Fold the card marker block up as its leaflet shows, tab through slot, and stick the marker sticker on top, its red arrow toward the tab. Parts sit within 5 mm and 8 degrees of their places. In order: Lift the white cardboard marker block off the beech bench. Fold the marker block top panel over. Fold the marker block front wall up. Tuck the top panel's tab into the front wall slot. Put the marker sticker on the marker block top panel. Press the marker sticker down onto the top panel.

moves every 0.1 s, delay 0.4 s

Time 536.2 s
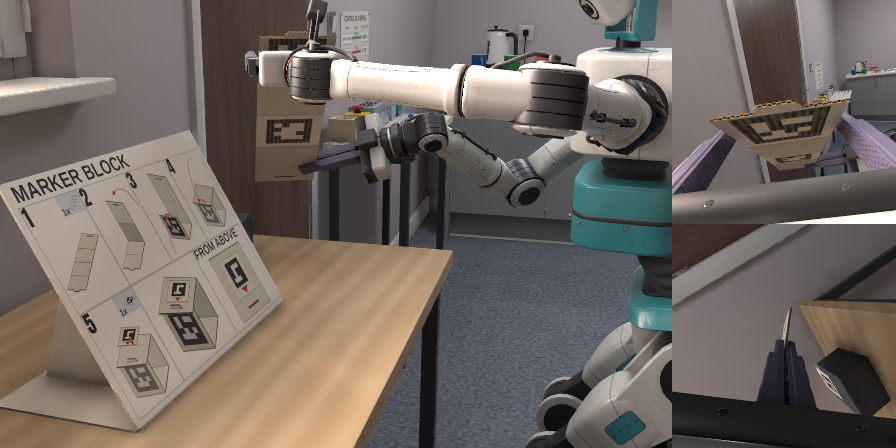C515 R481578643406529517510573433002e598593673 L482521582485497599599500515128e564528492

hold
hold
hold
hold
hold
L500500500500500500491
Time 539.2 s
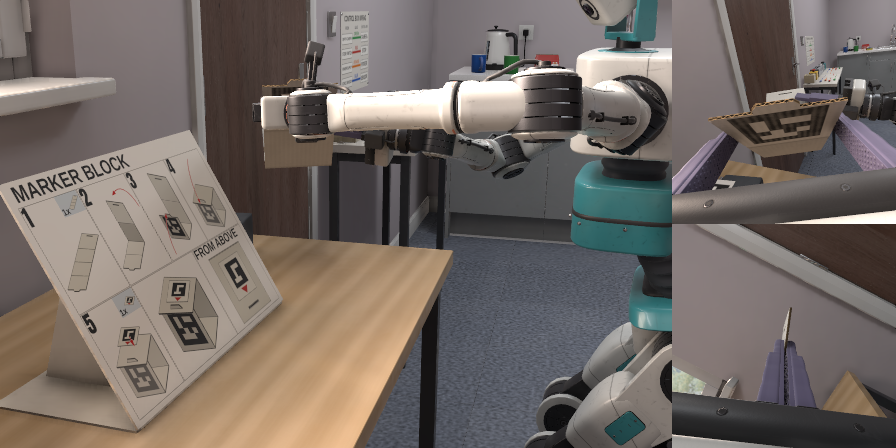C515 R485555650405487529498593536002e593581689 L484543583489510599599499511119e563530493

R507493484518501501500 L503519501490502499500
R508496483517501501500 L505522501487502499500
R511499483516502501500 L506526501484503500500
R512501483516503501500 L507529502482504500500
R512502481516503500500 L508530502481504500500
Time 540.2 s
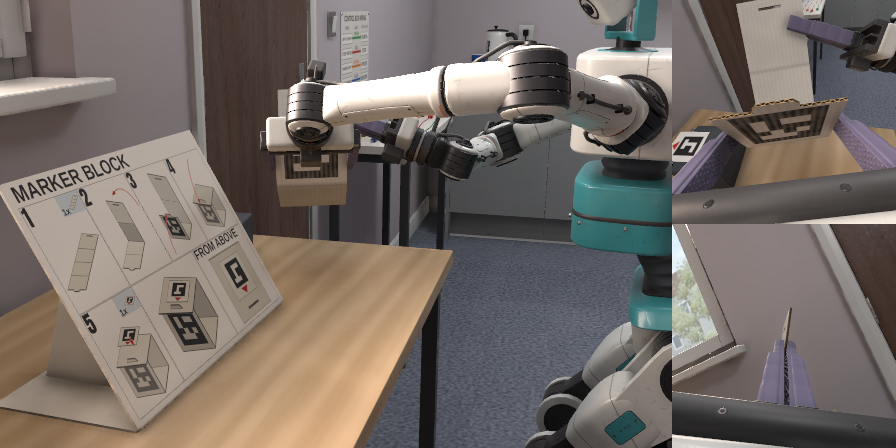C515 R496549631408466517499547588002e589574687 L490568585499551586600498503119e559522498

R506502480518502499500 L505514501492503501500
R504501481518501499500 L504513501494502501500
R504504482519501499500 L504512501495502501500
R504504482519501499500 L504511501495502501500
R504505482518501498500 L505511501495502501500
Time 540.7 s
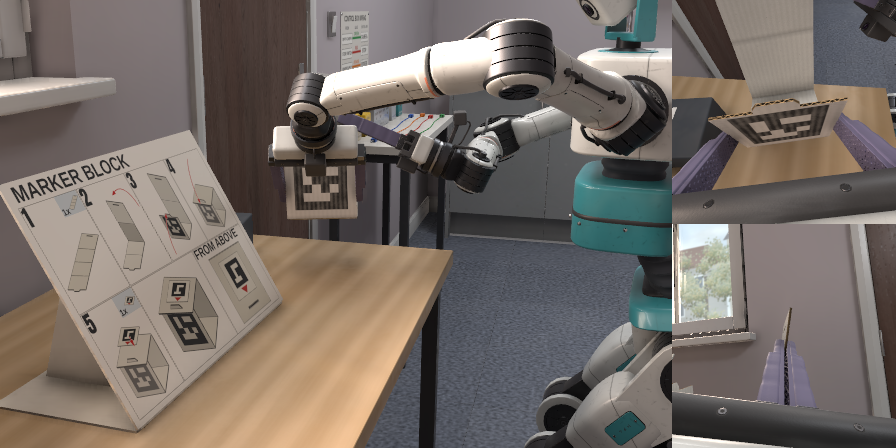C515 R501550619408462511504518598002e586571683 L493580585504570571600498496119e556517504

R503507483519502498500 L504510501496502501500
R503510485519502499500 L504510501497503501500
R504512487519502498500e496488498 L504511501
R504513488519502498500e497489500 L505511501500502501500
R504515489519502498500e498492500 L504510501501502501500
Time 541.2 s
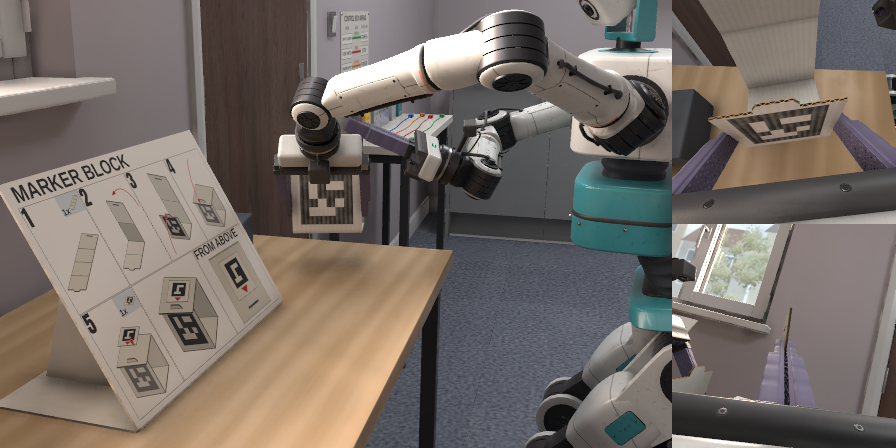C515 R504551609408461499506483598002e584566681 L496587586506577564600498493119e554514506

R504516490519502498500 L505510502501502501500
R504516491518502498500 L505510502501502501500
R503517492518502497500 L505510502501502501500
R503517492519502497500 L504509502501502501500
R503517493519502497500 L504508502501502501500
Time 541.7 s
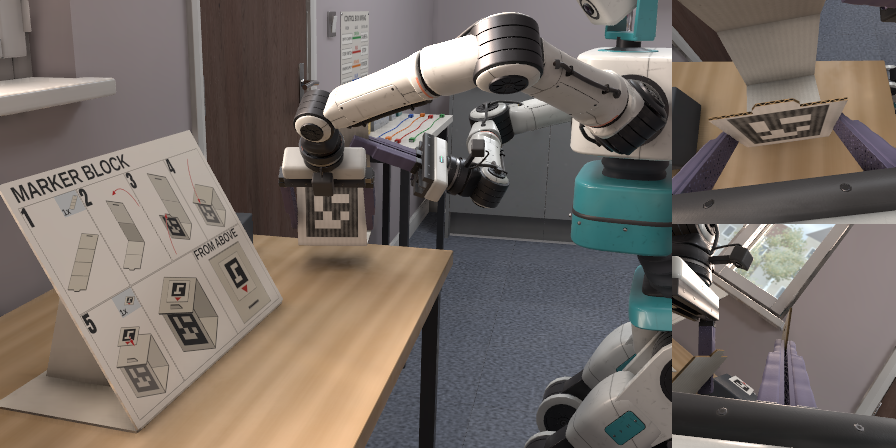C515 R507559601407467488509446584002e582561680 L498593587508578563599499489119e553516507

R503517493519502497500 L504509501501502501500
R502518494518502497500 L504509501501502501500
R502519495518502497500 L504508502501502501500
R503518496518502497500 L504507502501502501500
R503516496517502497500 L504507501501502501500
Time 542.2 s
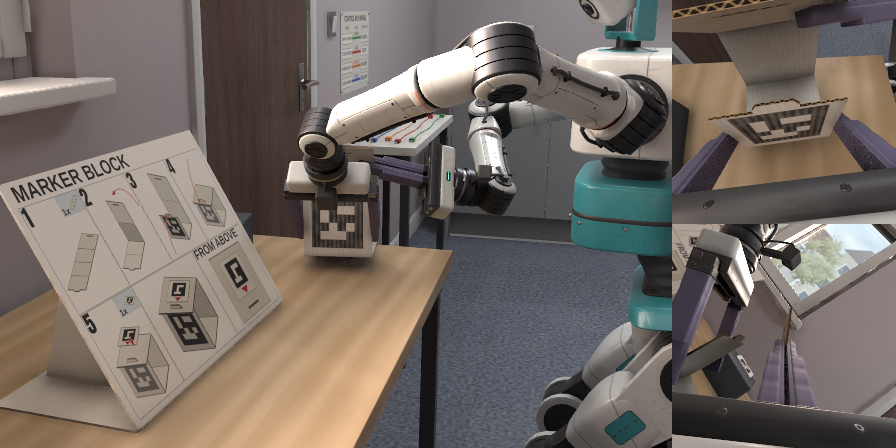C515 R509568596405475481508422562002e582558679 L501598588510576564599500485119e552518507

R502513497514501498500 L503506501501501501500
R500509499509501498500 L502504501
R500504500505501499500
L501500500500500500500
L500500499
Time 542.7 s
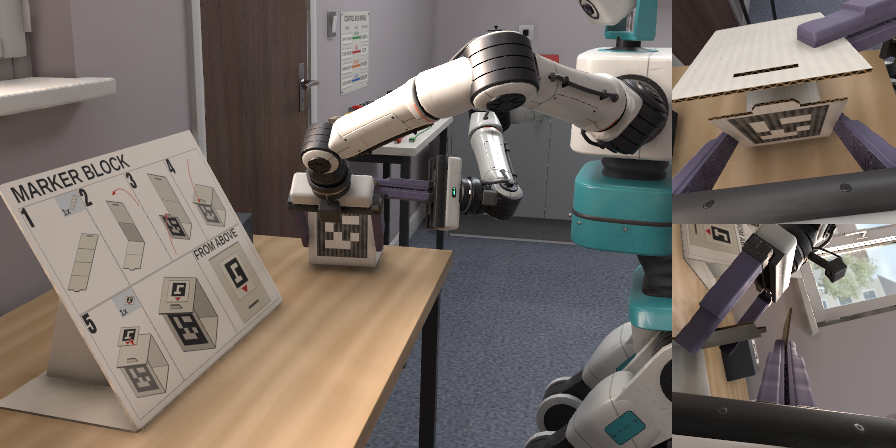C515 R511578593403487477506405530002e580554676 L503603589511574566598501482119e552522506

hold
hold
R499502500503500500500e499495498
R499504499505501499500
R499504498507501499500
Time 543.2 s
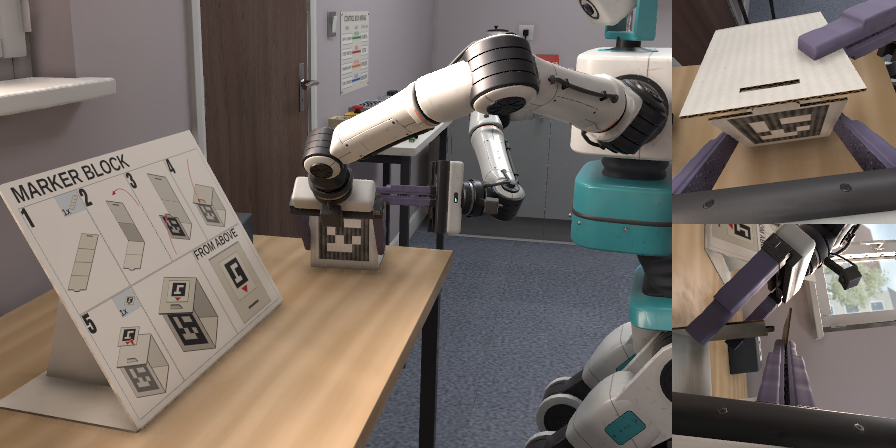C515 R512580593403490477505403524002e580553676 L503603589512574566598501482119e552522506

R499504499507501499500
R499502500
hold
hold
R499501500502500499500
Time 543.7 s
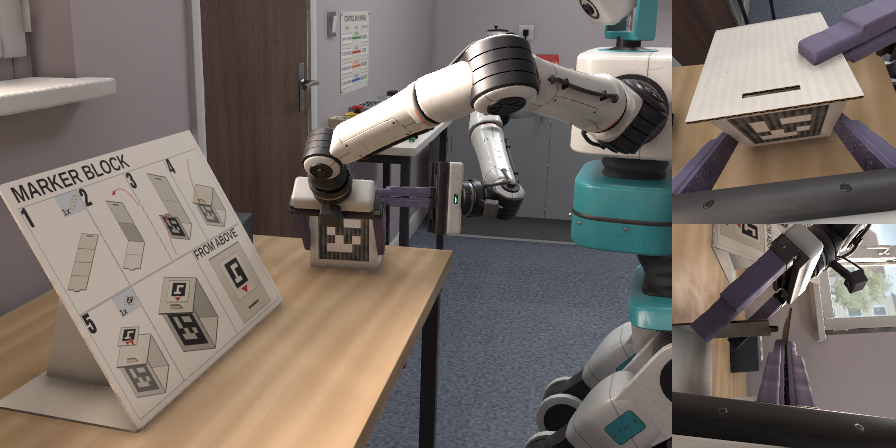C515 R511581592403493476503401516002e580551675 L503603589512574566598501482119e552522506

R499502500503500499500
R499501500502501500500
hold
hold
hold
R499501501501501500500
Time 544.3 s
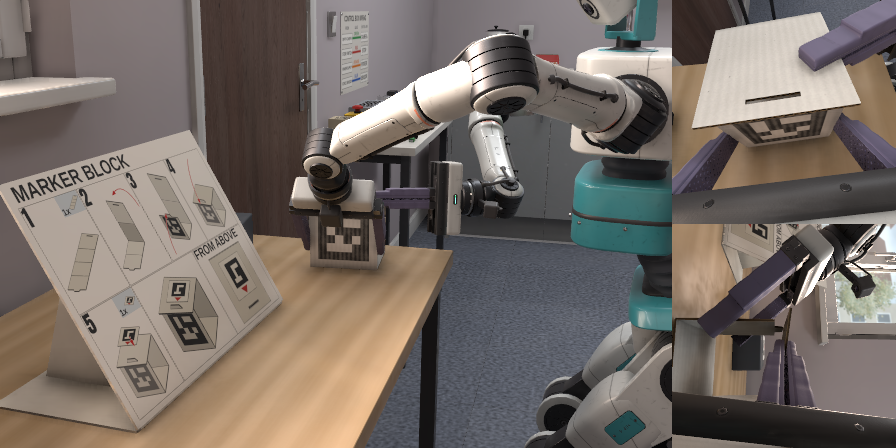C515 R511582592403495476502401512002e579550674 L503603589512574566598501482119e552522506

R499502501503501500500
R499502500504501499500
R499503500505500499500
R499504501506500499500
R500505501507501499500
R500505500508501498528
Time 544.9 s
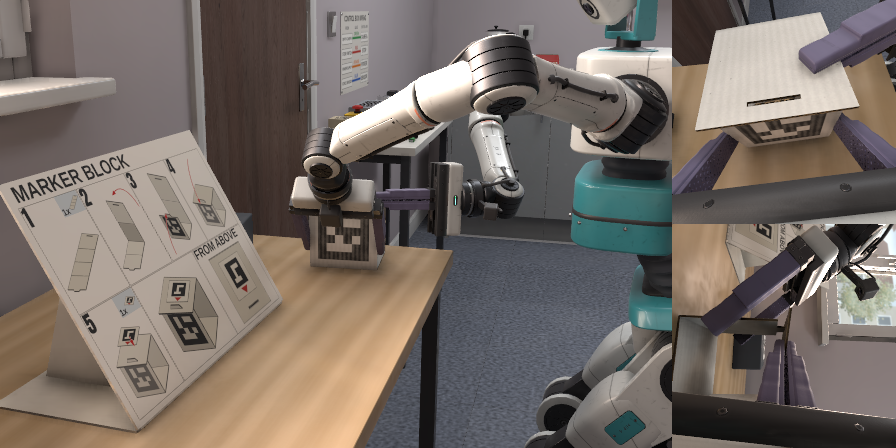C515 R511583592403496476502400509002e579549674 L503603589512574566598501482119e552522506

R499503500
hold
hold
hold
R500501499501500500500
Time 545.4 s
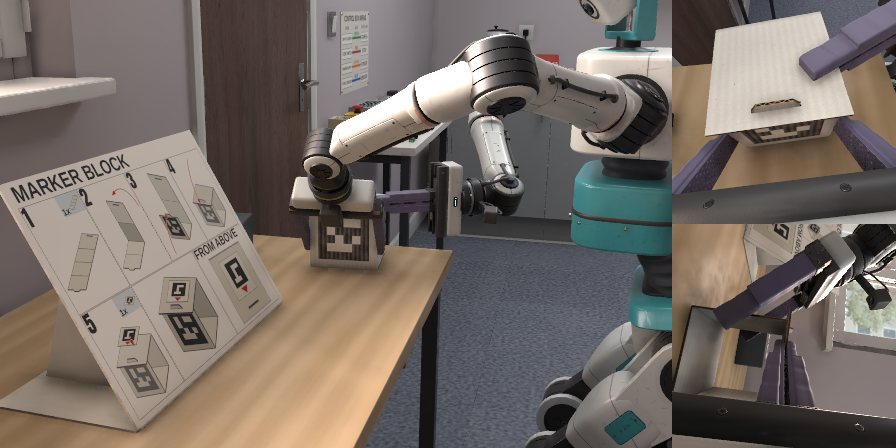C515 R511585592403501475500400498002e579547674 L503603589512573567598501482119e552522506

hold
hold
R501500500
hold
hold
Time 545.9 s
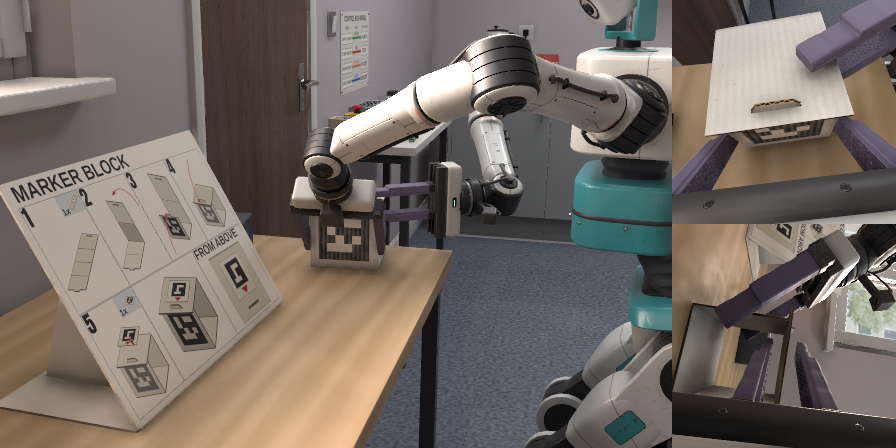C515 R511585592403501476500400497030e579547673 L503603589512574566598501482119e552522506

L500500500500500500510
hold
hold
hold
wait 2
L500499500
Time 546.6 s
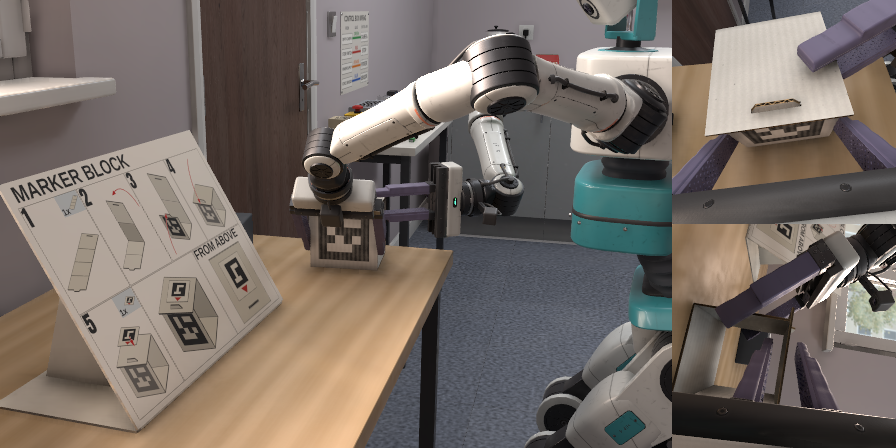C515 R511585592403501476500400497030e579547673 L503603589512574566598501482120e552522506

R504500501 L499496496
R509500502 L498491491
R515499503 L497484486
R520499505 L497479481
R522500506 L496476479
R521500506499501500503 L496476480500501500497
R516499506496501498500 L498481483
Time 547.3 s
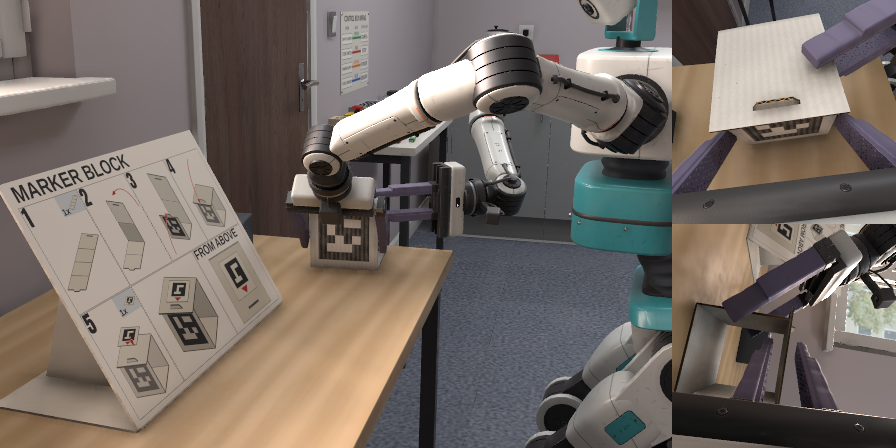C515 R514585593403501476500400497030e579547675 L503600586511574566598501482128e554521504

R511499508492502496505 L500486488500500500490
R506499510488503494500 L501490494
R501499511486504492500 L502494498500500500484
R499499510484504492500 L503496500
R499499510483505492505 L504497499499500500494
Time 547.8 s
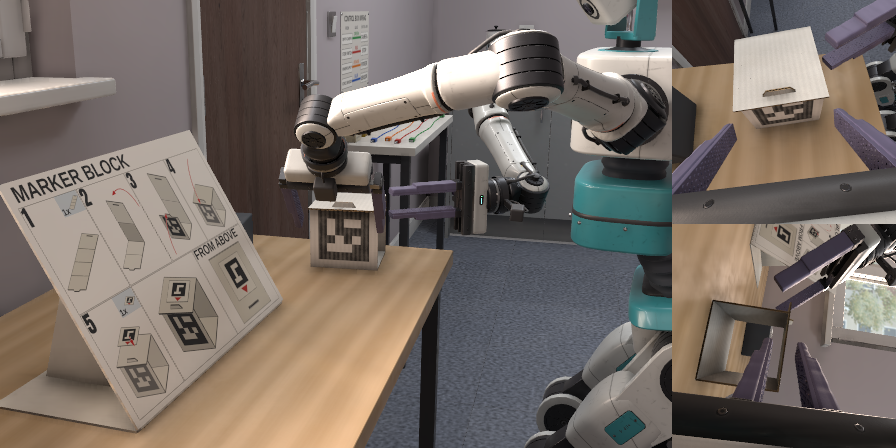C515 R525585596403502476497400501035e580548678 L501588576511574566598502481128e559520499

R499498511483505493500 L504496499
R500498511484505493500 L503496500500500499494
R500499510484505493500 L503496500
R499499510484505493505 L503496499500500500495
R500498510483505493500 L503496499
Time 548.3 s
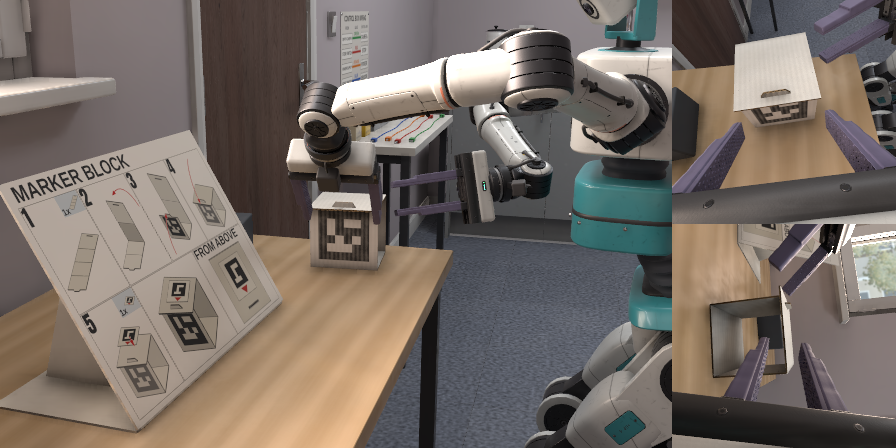C515 R525584602402511482483406531040e582553686 L503585575511574566598502482106e561520497

R500498510483506494500 L503497500500500500494
R500499510484506494500 L503496500
R500499510484506494505 L503496499500501500494
R500498510484506494500 L503496499
R499499510484506495500 L502496500500500500495
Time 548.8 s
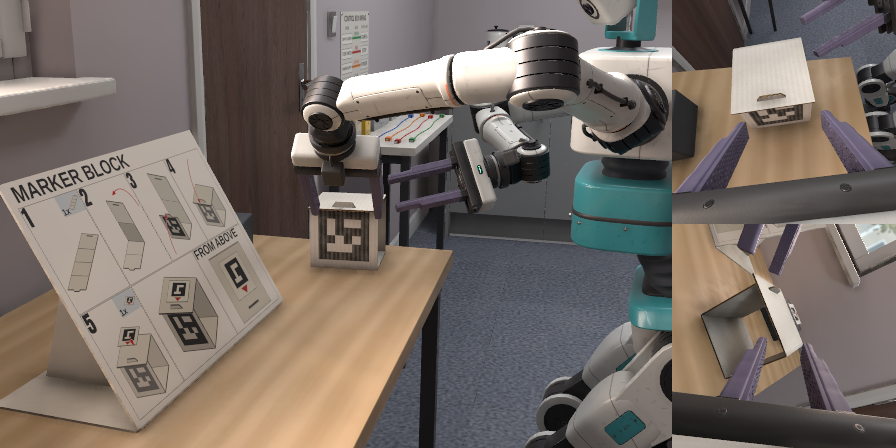C515 R525583608403520487476422558045e585558691 L504583574511574566598501482095e562520496

R499499509483506495500 L503497500
R500499509483507495505 L503497499500500500495
R500498509484507495500 L503497499
R500498509484507495500 L503496499500500500494
R500499509483507495500 L503496500
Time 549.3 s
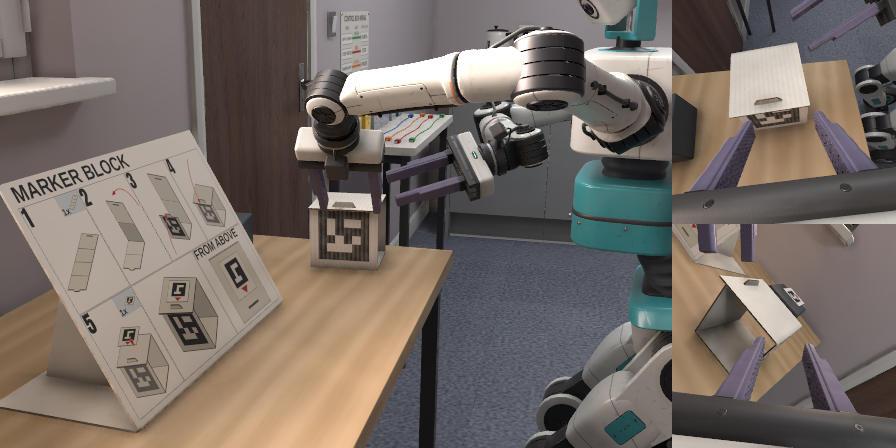C515 R525583614405529490477450584050e589566696 L506581574511574566598501481078e564520495

R500498509483507495504 L503497500500500500495
R500498509484507496500 L502497499
R500499508485507496500 L502497499
R500499506488505497500 L502497500
R500499504492503498500 L502498500
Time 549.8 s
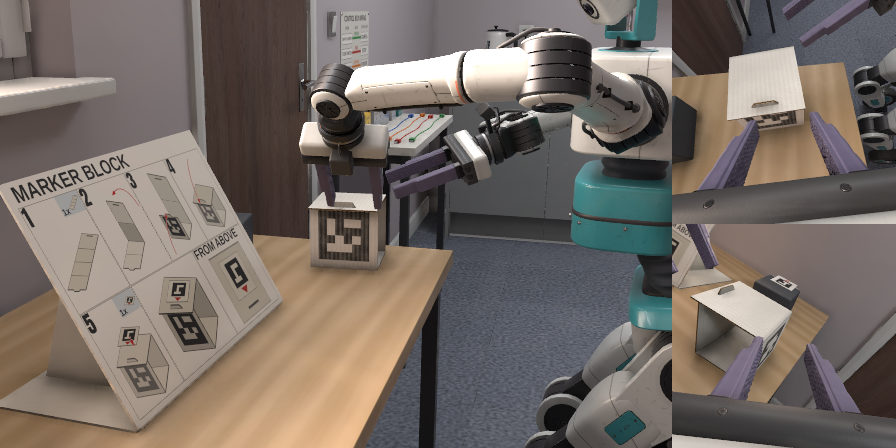C515 R525582619407536492485483597059e593572698 L508579574511574566598501481062e566520493

hold
R500500500 L500500500500500500497
L500500500500500500497
hold
hold
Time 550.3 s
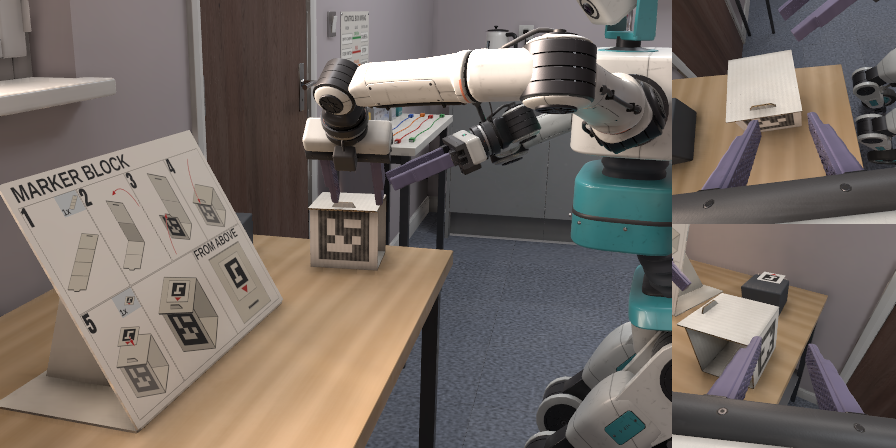C515 R525581622409540493494506600059e595576698 L509578574511574566598502481062e566521493

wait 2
B500500497
B499500490
B497500479
R500500501 L500500501 B495500467
R500500501500501500500 B494500456
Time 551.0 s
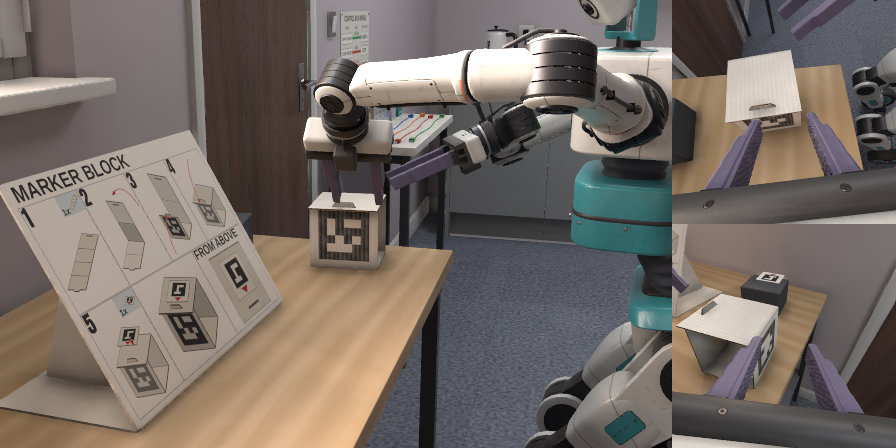C515 R525581622409540493494505600059e595576698 L509578574511574566598502481059e566521493

R500500501 B493500447
L500500501 B492501440
R501500501 B491501434
B491501429
B490500426
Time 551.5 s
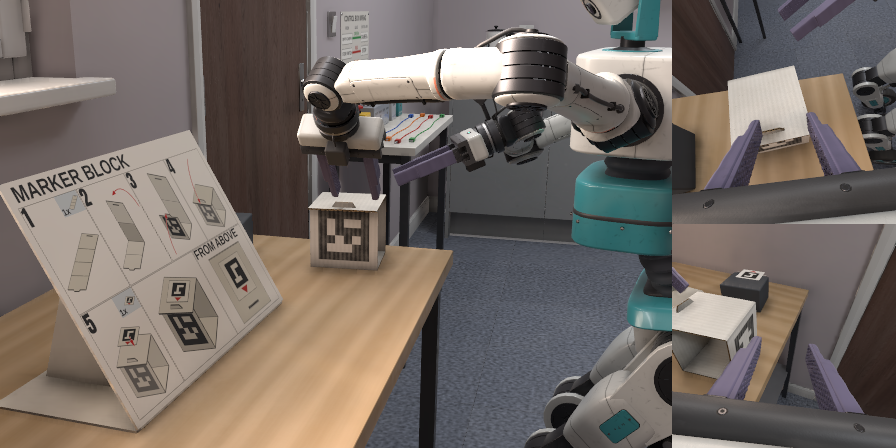C515 R529581633408540502505505600059e606576702 L508578587518574564596501472059e557520500

B490500425
B490501425
B490501427
L499500500 B491501431
B492501437
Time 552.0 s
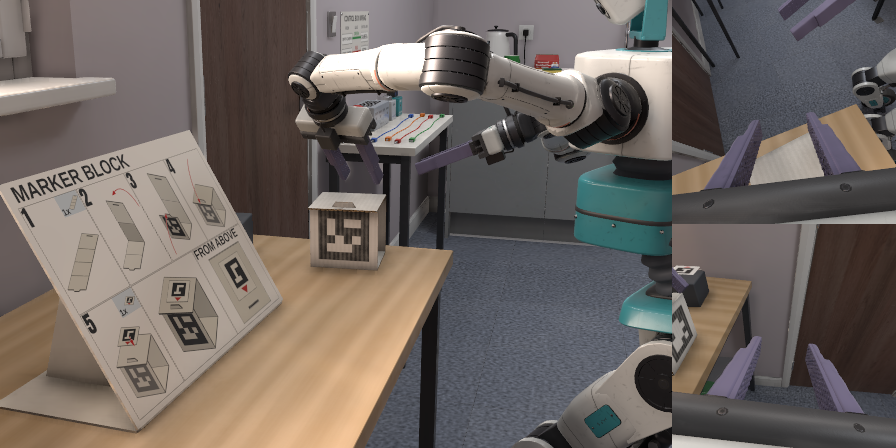C515 R545581660412540526531505595059e637576706 L512578620534574557585501448059e537520524

B493500445
B494500453
B495500463
R499500500 L499500499 B496500473
B498500484
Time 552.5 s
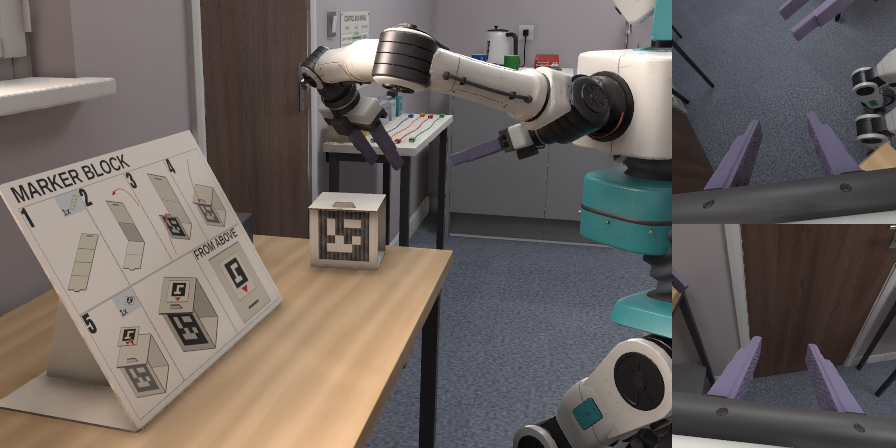C515 R568581682423540549556505583059e670576701 L526578653548575546568501426059e524520554

R499500499 L499500499 B501500494
B507500501
B516500502
B527500502
B537500502
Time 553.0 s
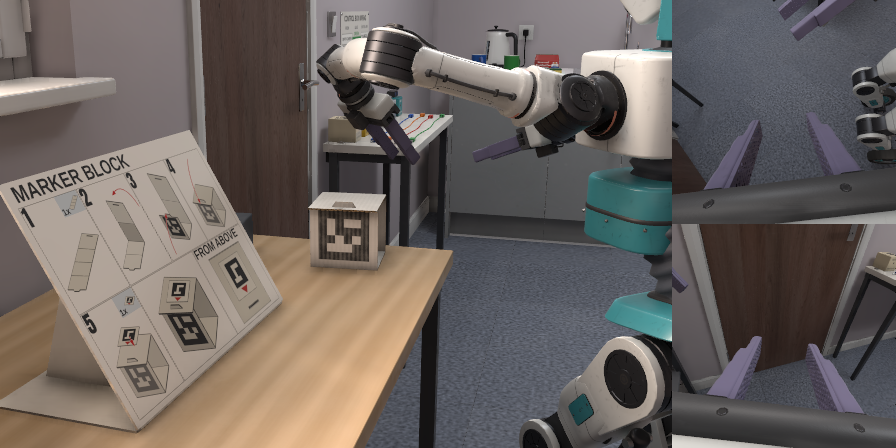C515 R581581691430540559566505575059e684576696 L536577667554575539557502418059e521520569

B545500502
B552500503
B558500504
B562500504
B564501504
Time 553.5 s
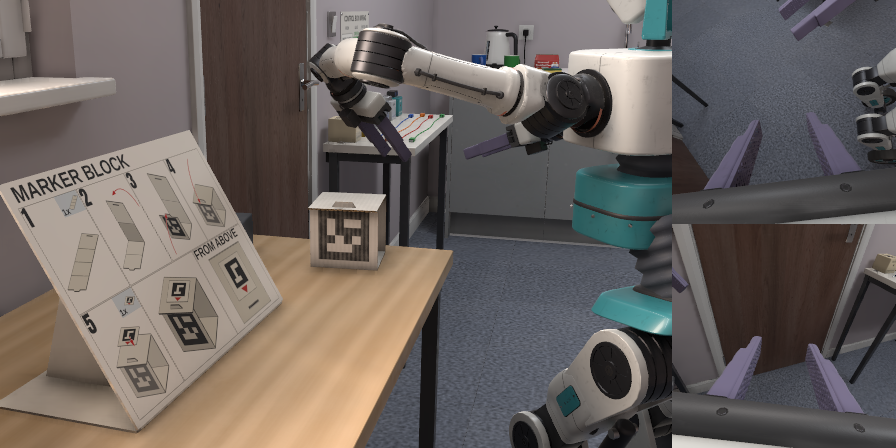C515 R575581702429540558566505575059e677576712 L530577679554574540558502419059e514521583

B565501504
B564500504
B562500504
B558500503
B553500503
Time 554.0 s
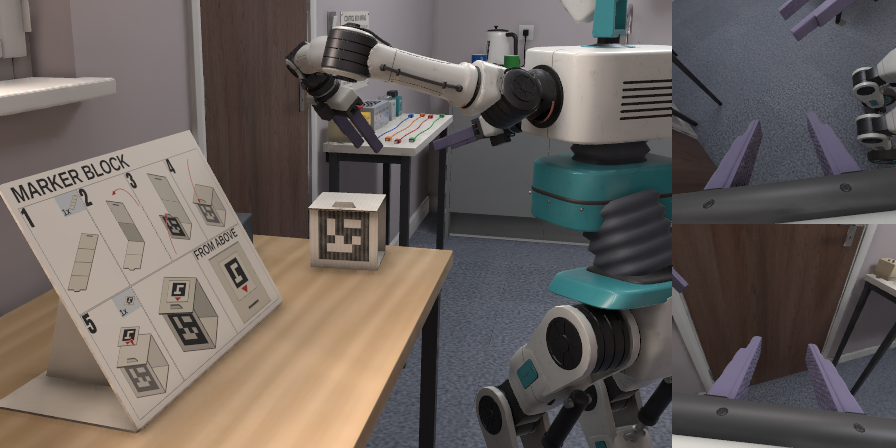C515 R559581732429540557564505576059e661576744 L515578708553574541559502420059e500520612

B546500503
B538500503
B529500502
B519500501
B509500500
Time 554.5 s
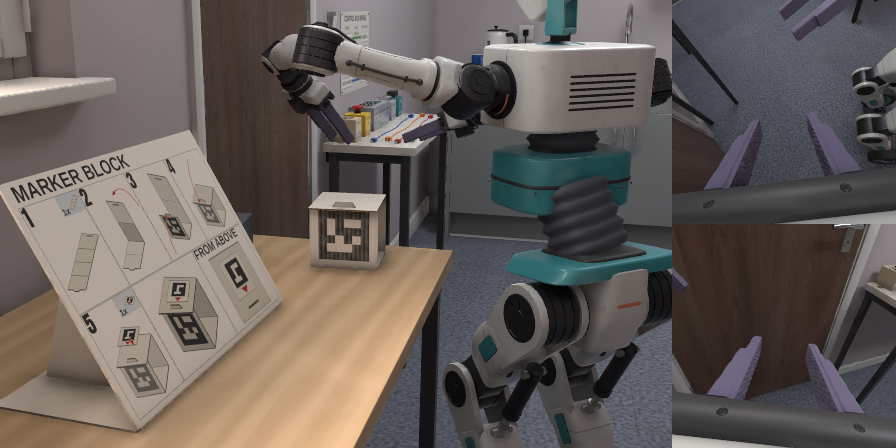C515 R546581759428540556563505577059e649576768 L501578734553574541560501420059e490520635

B502500502
B501500508
B504500515
B507500521
B509500527
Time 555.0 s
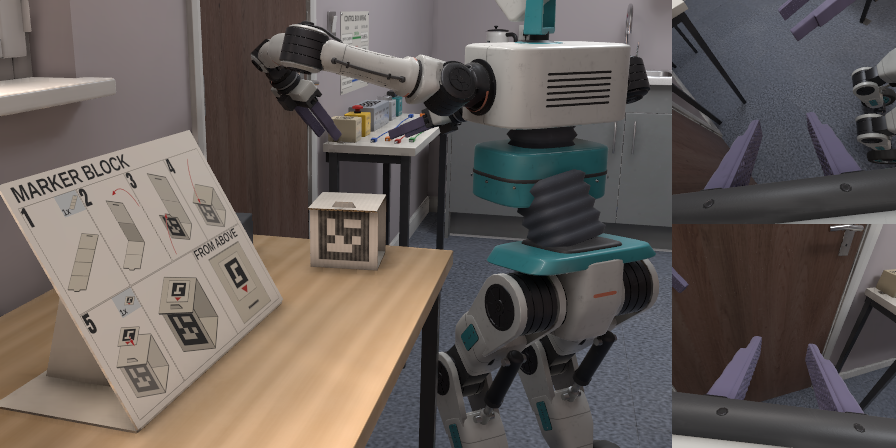C515 R539581771428540556563505578059e642576781 L495578746552574541561501421059e484520647

R499500500500499500500 L500500499 B511501534
B512501541
R499500500 B514501547
B515500552
L500500500 B517500556
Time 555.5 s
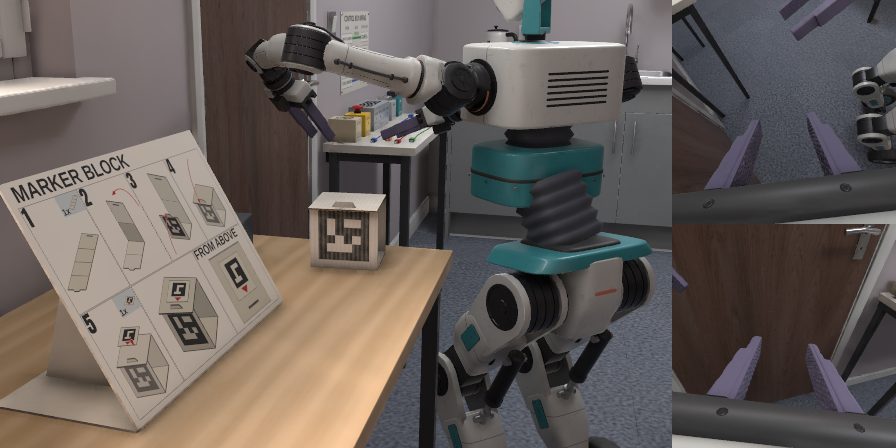C515 R531581767423540550556505582059e630576786 L488578739549574546567502426059e485521638

R500500499 B518501561
B519502566
L499500499 B520502570
L500500499 B522501573
R500500500 B523501576
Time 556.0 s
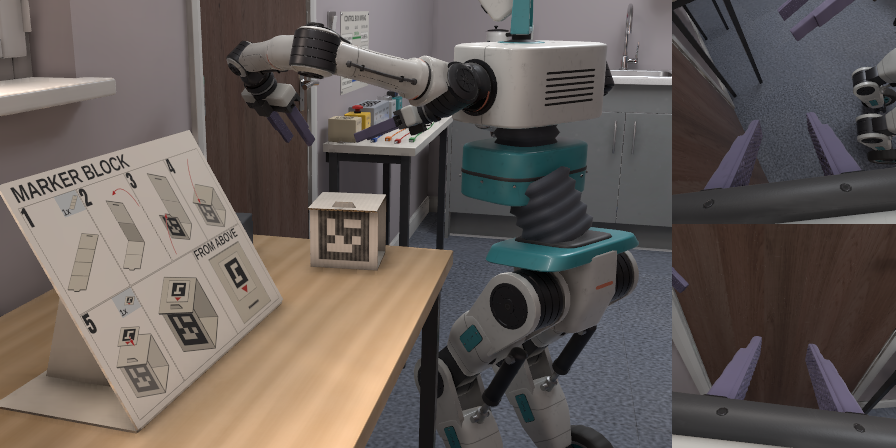C515 R510581756415540533539505592059e603576794 L475577719539574554580502440059e492521619

B523501578
B523502580
B524502581
B524502582
B524502582
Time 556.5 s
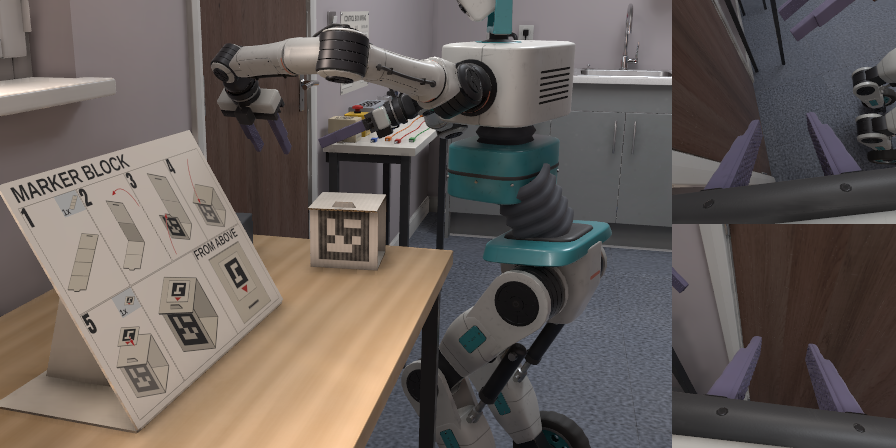C515 R488581736409540511514505599059e572576796 L463578691524574562593502463059e504521600

B524502581
B524502580
B523502578
B522501576
B521501574
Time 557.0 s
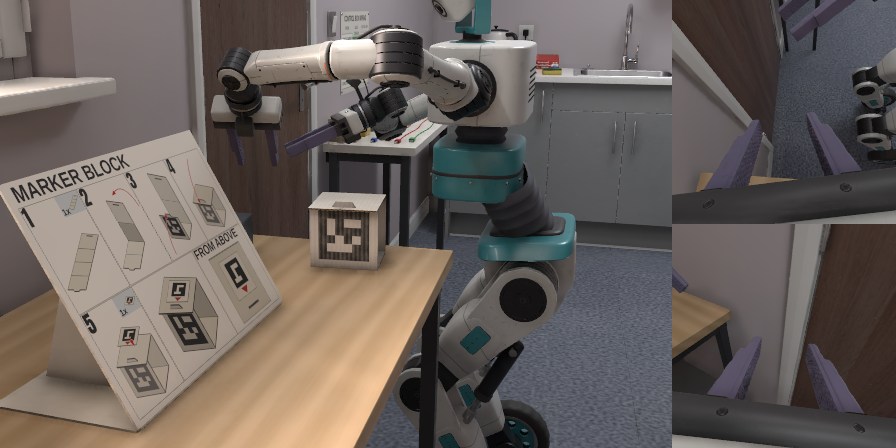C515 R468581700411540479479505598059e521576784 L459578649501574567600502497059e531521577

B521501571
B520501567
B518501562
B517501558
B516501553
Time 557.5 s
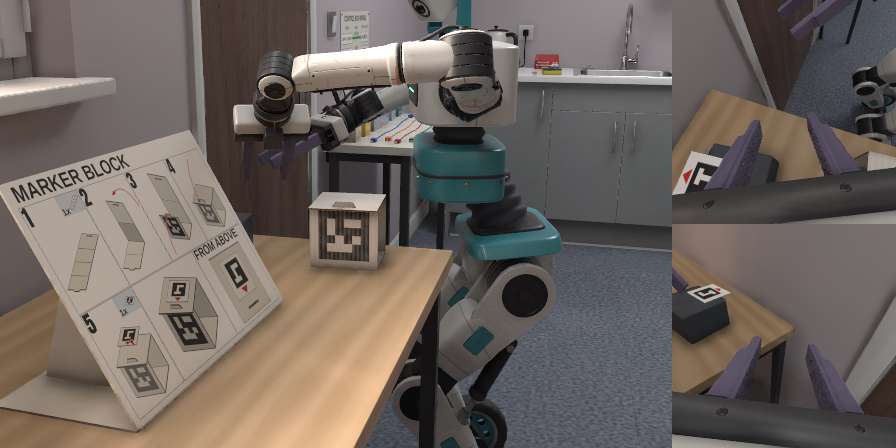C515 R461581665421540454451505587059e488576762 L468578615481574564596502526059e558521567

B514501547
B512501541
B510500536
R500500501 L499500501 B509500530
B507500523
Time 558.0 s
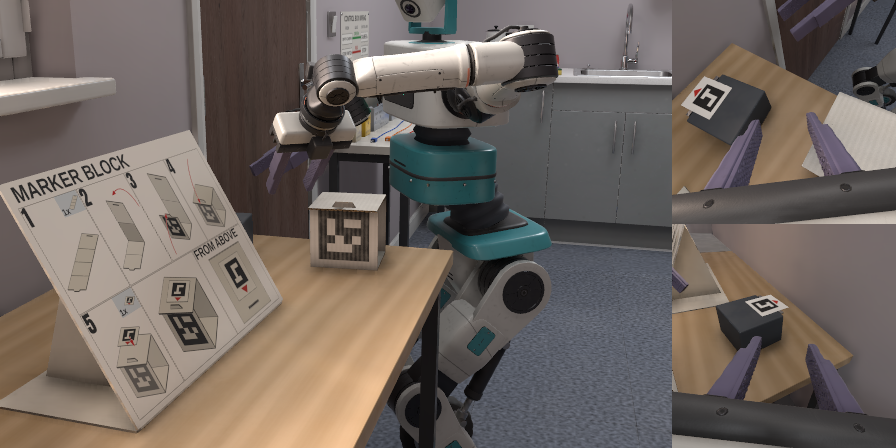C515 R462581638434540437433505574059e468576740 L481578590467574558588502548059e579521564

B505500516
R499500501 L500500500 B502500509
hold
hold
hold
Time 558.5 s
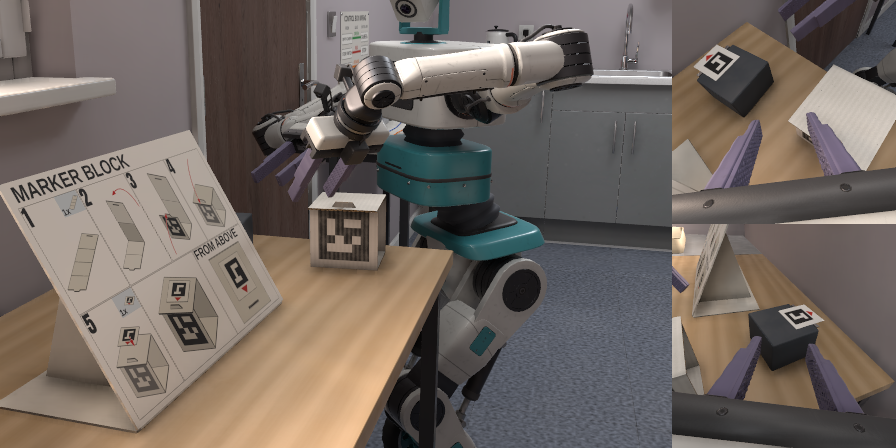C515 R466581626441540430425505566059e460576729 L489578580461574554582502557059e587521565

hold
R498500500499502498500 L501499501
R495500500497504495500 L501498502499500500492
R491500499495505491500 L502498503499501499500
R487500498494507488500 L503497504499501499486
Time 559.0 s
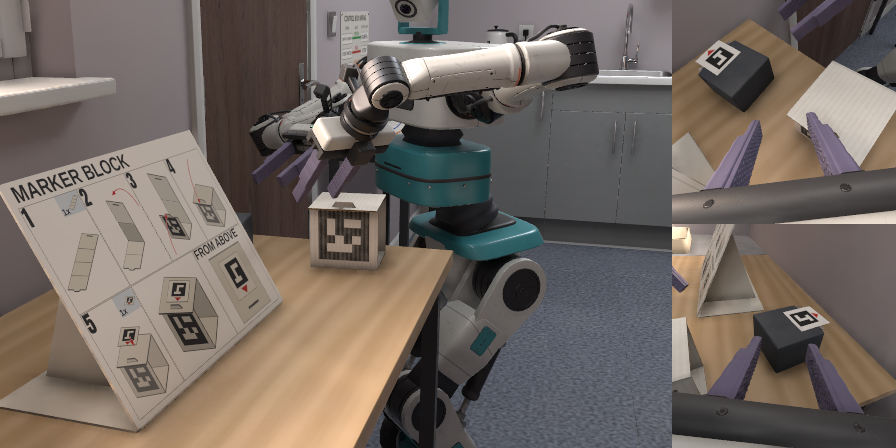C515 R466581624442540429424505565059e459576728 L490578579460574554581502558059e589521565

R486500499493508487500 L504497505498501499500
R487500499493509487497 L504497505498501499480
R485501499493509487500 L503496505499501499500
R485501499492509487500 L504497505499501498495
R485500499491508487500 L504497504498501498500
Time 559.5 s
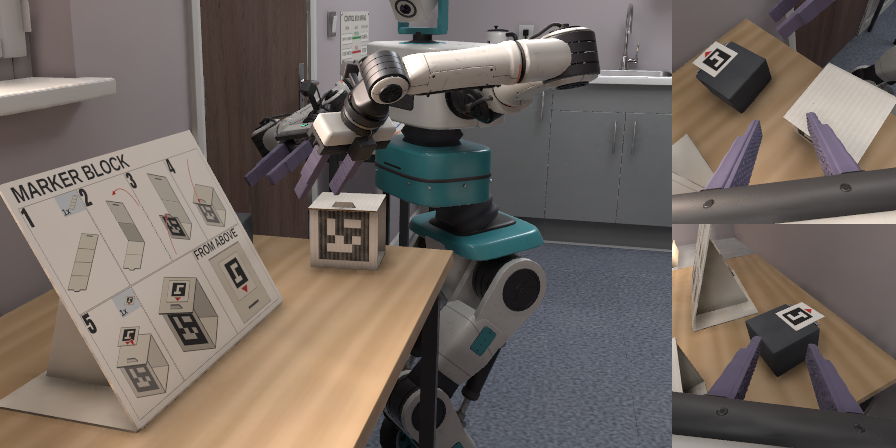C515 R461581623442544431434525571059e461579728 L492576581462576552582502557045e590520565

R485500499491508487500 L504496504498502499494
R485501499491508487500 L504497505499502499500
R485501499492508487500 L503497505499501499495
R485501499492508487500 L503497505498501499500
R485501498491508487497 L504497505498501499494
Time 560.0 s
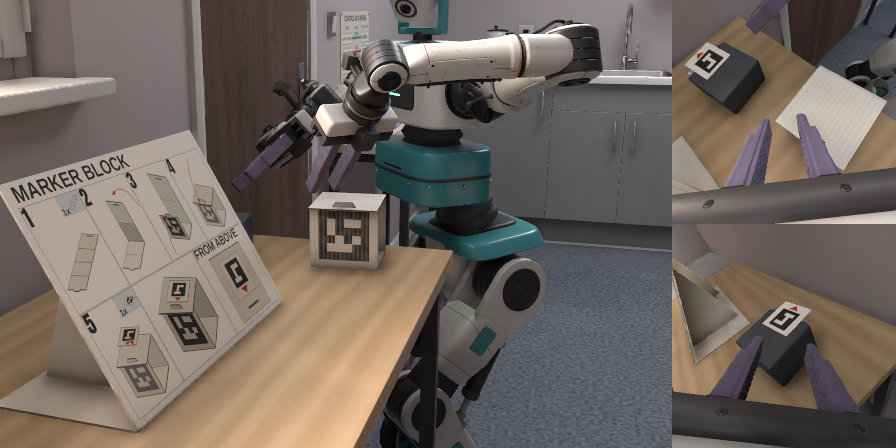C515 R452581623443549434457551575056e464583728 L494574583465579551583502555028e591519566

R485501498490508488500 L504497504498501499500
R485501499490508488500 L503496504499501499495
R485501499491508487500 L503497505499501499500
R484502499491507487500 L504497505498501499496
R484501499490507487500 L504497504498501498500
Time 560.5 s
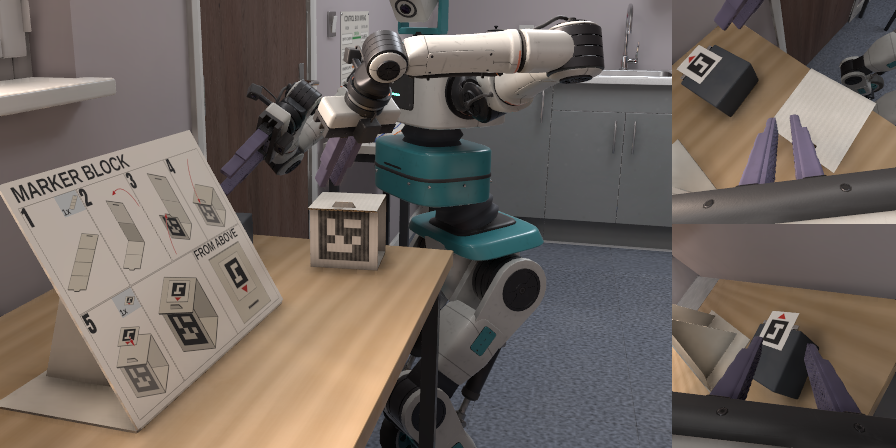C515 R444582622446552434484571569056e467587728 L496573586467581549584502554017e592518566

R484501500490507487500 L504497504499501498494
R484502499491507488500e508508498 L503497504499501499500
R485501498491506489497 L503498504499501499500
R489501499493505491500 L503498503499501499500
R492501500495504494500 L502499502
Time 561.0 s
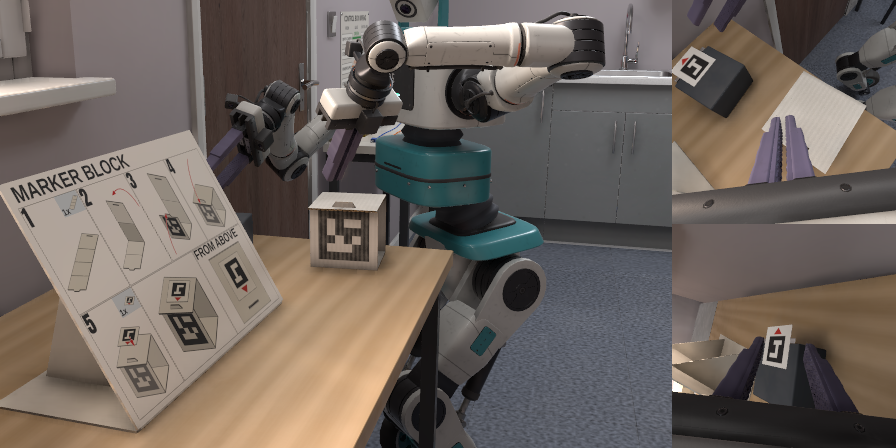C515 R436583621450553432510582557053e469590728 L498571588470583547585501552000e592516567

hold
hold
R500500500500500500500
hold
hold
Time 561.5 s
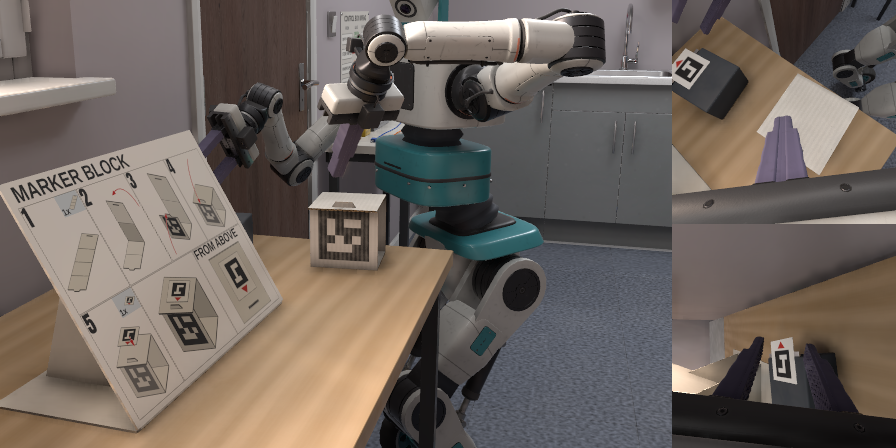C515 R430583621453553430530585544050e472593727 L499570590472584546586501551000e593515567

hold
R498501499498500502497
R495503497495500503500
R491506496492500505500
R488508495489500508489
R488511495487499509500
R488512495487500509496
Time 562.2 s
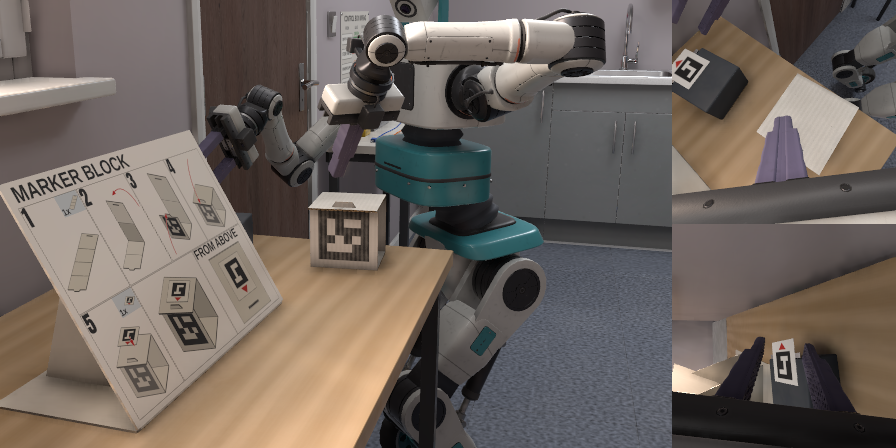C515 R429584620452549428528587541047e473594729 L499570590472584546586501551000e593515567

R489513495489500508500
R492514493491500506500
R496512491494500504500
R499507488497500502495
R501503486498500501500
